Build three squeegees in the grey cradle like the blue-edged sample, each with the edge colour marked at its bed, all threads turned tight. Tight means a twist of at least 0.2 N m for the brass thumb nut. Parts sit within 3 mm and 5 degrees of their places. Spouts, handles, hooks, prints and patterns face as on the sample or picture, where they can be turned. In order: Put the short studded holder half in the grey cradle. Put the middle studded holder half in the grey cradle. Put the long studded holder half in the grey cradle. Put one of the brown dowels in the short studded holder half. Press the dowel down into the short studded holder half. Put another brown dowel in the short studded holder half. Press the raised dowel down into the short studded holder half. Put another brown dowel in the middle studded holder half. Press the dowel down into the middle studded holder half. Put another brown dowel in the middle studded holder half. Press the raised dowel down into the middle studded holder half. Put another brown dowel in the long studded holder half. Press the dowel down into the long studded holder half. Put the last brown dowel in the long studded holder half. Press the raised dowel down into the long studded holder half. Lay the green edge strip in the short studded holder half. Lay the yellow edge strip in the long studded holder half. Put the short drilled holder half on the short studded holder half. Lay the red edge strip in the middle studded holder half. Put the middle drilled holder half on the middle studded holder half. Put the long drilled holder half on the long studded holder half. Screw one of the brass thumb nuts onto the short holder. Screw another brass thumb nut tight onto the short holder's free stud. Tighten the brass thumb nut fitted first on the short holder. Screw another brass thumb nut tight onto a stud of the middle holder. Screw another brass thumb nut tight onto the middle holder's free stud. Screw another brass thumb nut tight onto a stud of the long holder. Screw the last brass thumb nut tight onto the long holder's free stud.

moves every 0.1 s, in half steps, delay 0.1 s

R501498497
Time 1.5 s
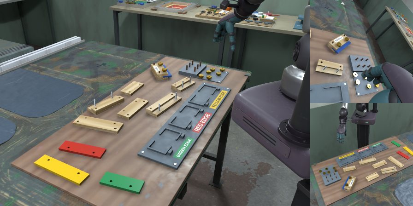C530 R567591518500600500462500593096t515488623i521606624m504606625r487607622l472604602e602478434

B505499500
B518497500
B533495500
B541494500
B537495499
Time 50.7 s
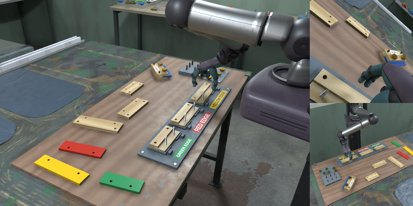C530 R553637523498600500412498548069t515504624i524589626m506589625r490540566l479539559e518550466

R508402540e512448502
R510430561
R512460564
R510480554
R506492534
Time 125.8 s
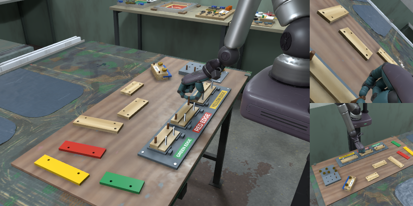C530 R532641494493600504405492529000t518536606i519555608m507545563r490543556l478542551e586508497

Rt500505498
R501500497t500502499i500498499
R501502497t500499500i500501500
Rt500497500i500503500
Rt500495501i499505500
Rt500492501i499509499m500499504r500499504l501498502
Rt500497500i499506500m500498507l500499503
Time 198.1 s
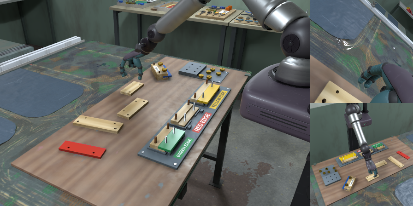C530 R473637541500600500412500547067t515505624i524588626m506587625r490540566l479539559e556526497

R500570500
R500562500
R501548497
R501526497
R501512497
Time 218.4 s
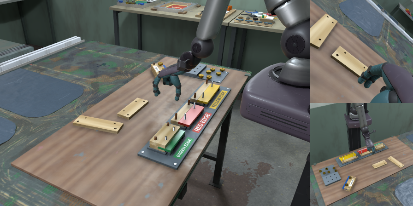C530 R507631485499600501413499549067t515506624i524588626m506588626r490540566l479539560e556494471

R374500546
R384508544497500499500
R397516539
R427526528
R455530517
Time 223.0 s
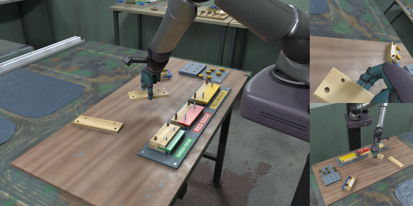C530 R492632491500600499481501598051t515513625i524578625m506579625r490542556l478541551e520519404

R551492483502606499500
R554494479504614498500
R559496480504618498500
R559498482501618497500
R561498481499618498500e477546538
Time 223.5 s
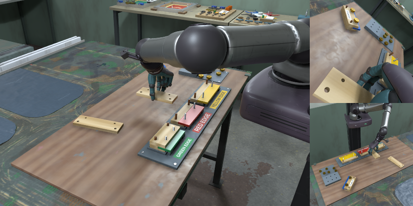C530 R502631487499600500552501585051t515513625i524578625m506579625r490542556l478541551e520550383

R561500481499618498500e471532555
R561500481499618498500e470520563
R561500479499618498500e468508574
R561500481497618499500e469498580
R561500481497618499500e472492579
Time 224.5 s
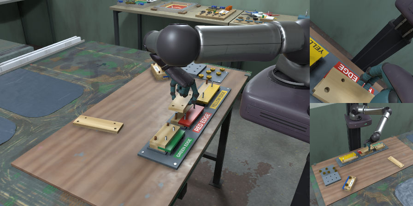C530 R525632479500600501590501456051t515513625i524578625m506579625r490542556l478541551e511555404

R517516495
hold
R504502500
hold
hold
hold
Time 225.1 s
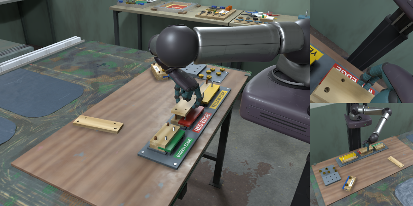C530 R528635478500600500587500452051t515513625i524578625m506579625r490542556l478541551e510557405

R503500501
R504502500
R504506500
R504508500
R503510501
R503512501500502500500
R502512499
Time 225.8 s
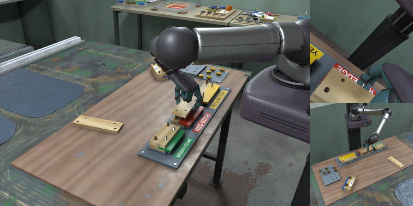C530 R529637478500600500587500452051t515513625i524578625m506579625r490542556l478541551e510557406

R502512499
R502512499t503522496r500501499
R502512499
R502514499
R503514501
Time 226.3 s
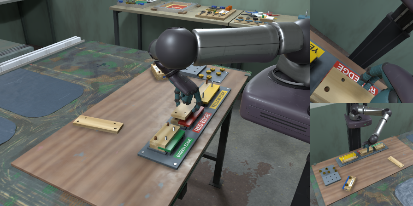C530 R528640478500600500587500451051t516513624i524579625m506579625r490543556l478541551e510558406

R503512501
R503512501
R503512501t501521497m499490498
R502510499
Re501512497
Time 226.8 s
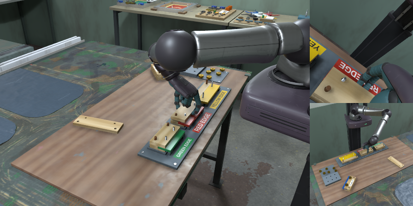C530 R528642478501600500587499451051t516513624i524579625m506579625r490543556l478541551e510560407

hold
R503500501
hold
hold
Rt501520497i499490499m500491498
R502498499t500509499i500496499m500496499
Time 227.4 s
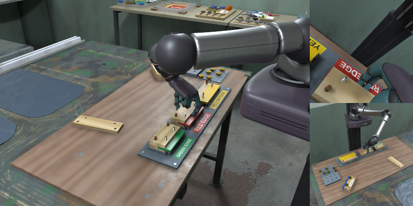C530 R528643478501600500587499451051t515513624i524579625m506579625r490543556l478541551e510561407

R502496499t500499500i500501500m500501500
R502492499t500497500i500502500m500503500
R502478499t500496500i500504500m500504500
R496460500500498500500t500492500i500510500m500509500r500499502l500499502
R472440496500486500500t500494500i500508500r500498506l500498505
R448430494500468500500t500497500r500499504l500499504
R429442491501438502500r500497504e519478436
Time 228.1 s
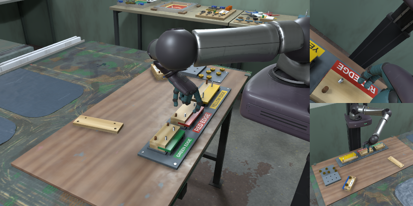C530 R527638478501600500588499452068t515505625i524588625m506588625r490542558l478540553e510558406

R427464492501412502500r500499505l500500502e526494417
R433484491500394500500e533504408
R439492493500386500500e538506404
R443498494502382499500r500500502l501500502
R445498493502382499500
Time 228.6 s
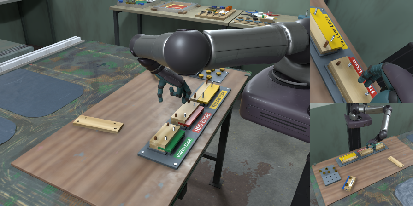C530 R513631476500600500600500507069t515505625i524589625m506589625r490540565l478540557e515556391

R447500492502382499500
R445498493500382500500l500500501e551486420
R445498493500382500500
R445498493501382502500l500499501
R445498493501382502500
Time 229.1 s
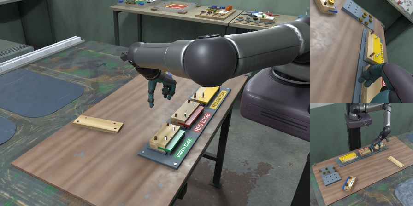C530 R502631474500600500562500578069t515505625i524589625m506589625r490540566l479540559e525553375

R447498492503382501500e521404498
R449498493503386501500e507370538
R454500493501392502500e496332595
R459500495501404502500e493304659
R464498498503414501500e503302718
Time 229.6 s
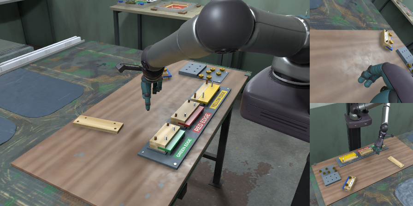C530 R490631472500600499487501599069t515505625i524589625m506589625r490540566l479539559e528533377

R466494497503422501500
R462490497502424504500
R455486495500420504500
R452486494500416504500
R451488492500408504500
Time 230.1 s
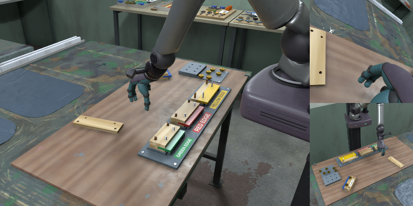C530 R484632472502600500436501576069t515505625i524589625m506589625r490540566l479539559e529501422

R451492492500402504500
R449494493497396503500
R449498493496392502500
R448498496496388502500
R448496500499386503500
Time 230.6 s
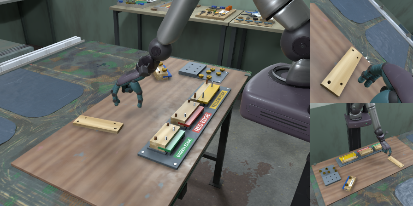C530 R473631469501600500402501519069t515505625i524589625m506589625r490540566l479539559e541501463

R446492505500384504500e602680707
R445490508500384504500e570700657
R446492505499384503500
R444498502498384501500
R438504496498390501500
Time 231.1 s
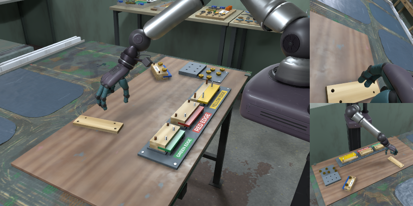C530 R461630468500600501418501442069t515505625i524589625m506589625r490540566l479539559e556532500

R427514492497404499500
R430524488497426499500
R448532489497456499500
R468532492
hold
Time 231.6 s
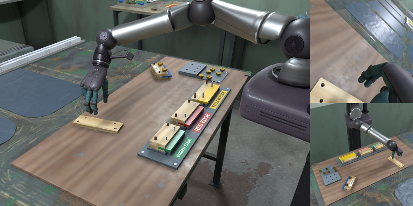C530 R447633467500600500466500406069t515505625i524589625m506589625r490540566l479539559e538556493

hold
hold
R503500501
hold
R503500501
R503516501t500505500i500497500m500498500r500501499
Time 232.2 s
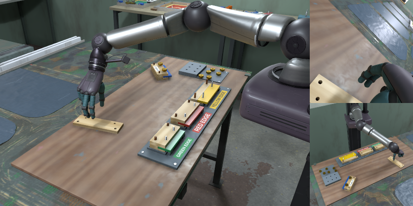C530 R446636466500600500469500405069t515505625i524589625m506589625r490540566l479539559e535559490

R503538501t500501500i500499500r500501500
R502560499t500505500i499497500m500497500r500500499
R502570499t500499500i500501500m501500500r500500501
R504562498
R504548498i500501500m500501500
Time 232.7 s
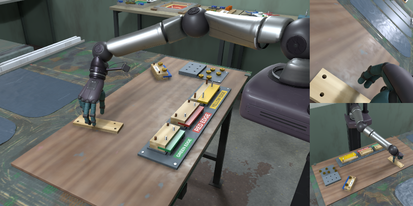C530 R445646467500600500469500405064t515508625i524587625m506587625r490540566l479539559e534564489

R503528501
R503514501
hold
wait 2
Rt500505500i500495500m500495500
hold
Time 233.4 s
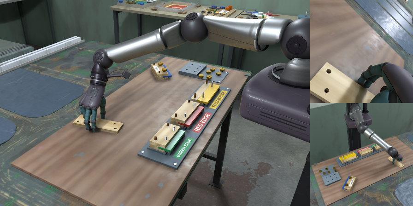C530 R445651467500600500469500405066t515506625i524588625m506588625r490540566l479539559e533568488

Ri500495500m500495500
Rt500504500i500495500m500495500
Rt500504500i500495500m500495500
Ri500495500m500495500
Ri500499500m500499500r500500499
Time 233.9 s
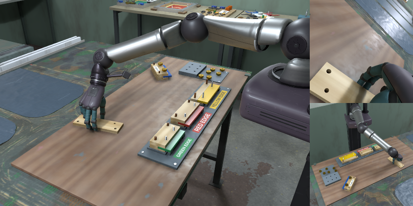C530 R445651466500600500469500405054t515512625i524580625m506580626r490540566l479539559e533568488

Rt500511499i500496500m500496499r500500497l500501498
Rt501519497i499492499m500492498l501500497
Rt501521497i499491499m500491498r500500497l501501497
R504490498t501521496i499488498m500488497r500500497l501501498
R504468498l500500498
R507438501r500500497l500500498e513470516
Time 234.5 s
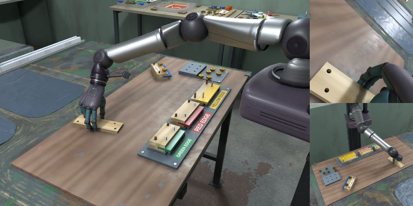C530 R445651466500600500469500405051t515514624i523579625m506580625r490540563l479540556e533568488

R513404505t501522497l500500498
R534392518500504500500r500500497l500501498
R567404535500514500500
R596434549500526500500r499501497l500501498
R609464552500538500500
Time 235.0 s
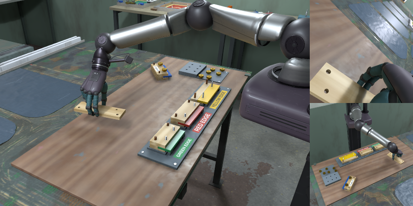C530 R449635469500600500467500406051t515513624i524579625m506579625r491540559l479541553e540557494

R608484550500546500500
R603494548498550501500
R600498547498552501500t502522497r500502499l500501499
R600500547498552501500e614452528
R598500548499552498500e610452519
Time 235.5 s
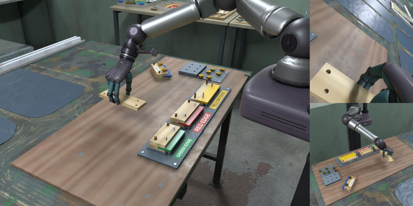C530 R470630479499600500440500420051t515513625i524579625m506579625r490541557l478541551e565544507

R598500548499552498500e606448510
R596498549500552500500
R598498548500552500500
R597498546500552500500
R597498546500552500500
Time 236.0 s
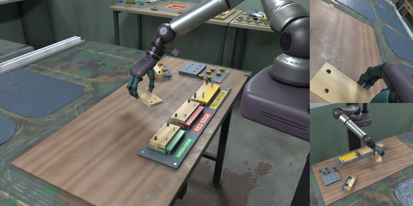C530 R489630490500600500416500446051t515513625i524579625m506579625r490543556l478542551e586533509

R595500547500552500500
R595498547500552500500
R595498547500552500500
R597498546500552500500
R597500546500552500500
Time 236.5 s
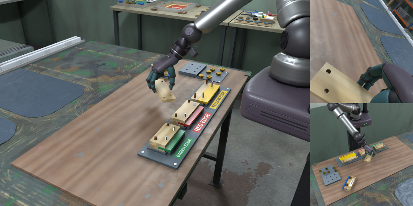C530 R507630500499600500402499480051t515513625i524579625m506579625r490543556l478542551e600520505

R596500549500552500500
R596498549500552500500
R595498547499552498500
R598498548499550498500
R602498551501550497500
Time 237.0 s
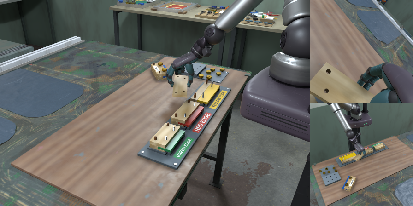C530 R526631510499600500401499516051t515513625i524579625m506579625r490543556l478542551e610511498

R607502553502546499500
R611506553502538499500
R601516549500526500500
R577524535500516500500
R548528521
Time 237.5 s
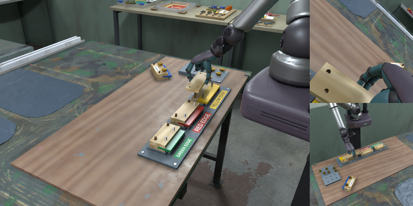C530 R547632521500600500410500544051t515513625i524579625m506579625r490543556l478542551e620508493

hold
hold
hold
Rt503522496m499490498
hold
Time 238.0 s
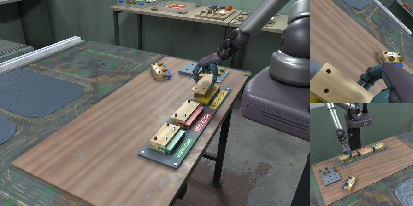C530 R553635524500600500412500547051t515513625i524579625m506579625r490543556l478542551e625511493

hold
hold
hold
R498498496
Rt500522496m500490498
hold
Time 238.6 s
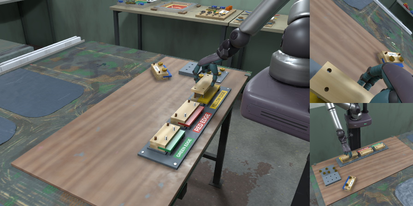C530 R553635524500600500412500547051t517513625i524579625m506579625r490543556l478542551e625511493

hold
hold
R501500497500498500500
R501502497502496499500
R501504497
R501508497
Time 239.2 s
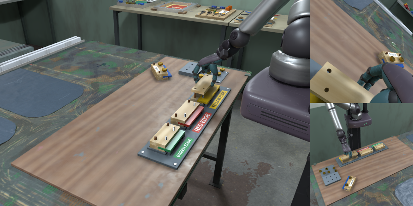C530 R553636524500600500411500547051t516513625i524579625m506579625r490543556l478542551e625511494

R501510497500498500500
R501512497
R500510500
R500510500
R499512498
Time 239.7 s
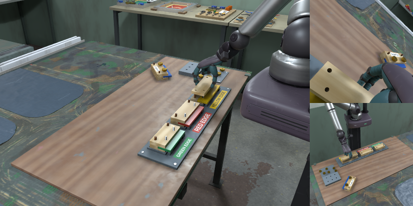C530 R553638523500600500411500545051t516513625i524579625m506579625r490543556l478542551e625513495

R501512497
R501512497t499522496
R502510499
R501512497
R499512498
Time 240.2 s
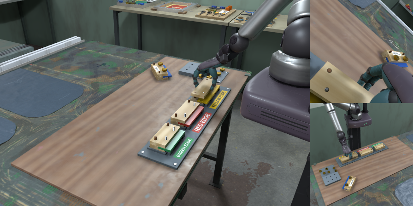C530 R553640524500600500411500545051t516513624i523579625m506579625r490543556l478542551e625515496

R499512498
R499510498
R499508498
hold
hold
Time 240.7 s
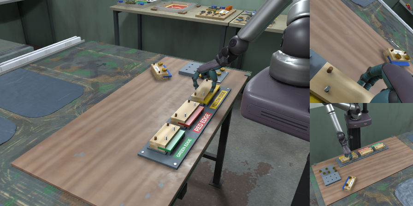C530 R553643523500600500411500545051t516513624i523579625m506579625r490543556l478542551e624517498

hold
R501498497t500512499i500494500m500494499
Rt500501500i500499500m500499500
R501496497t500498500i500502500m500502500
R501494497t500496500i500504500m500504500
R499480498t500492500i500509500m500509500r500499502l500499501
R501462502t499493500i500508500m500508500r500500504l501498503
R505438513t499496500i500505500r500499503l501498506
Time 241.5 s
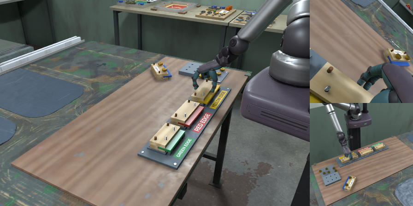C530 R553642523500600500411500545060t516508625i524584625m506584626r490543556l478542551e624517497

R511426526r500498506l500499504
R515436535r500499504
R514458538r500501503l500500502
R510480528r500500502
Rt500501500r500500502
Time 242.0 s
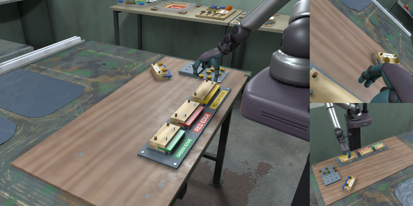C530 R554631528500600500411500545070t515504625i524589625m506589625r490541563l478540556e629511491

Rl500500501
R502498499r500500502l500500501
Rr500499501
hold
Rt500499500i500501500m500499500
Rt500496500i498505500m500487496
Rt500490500i495511500m499465480
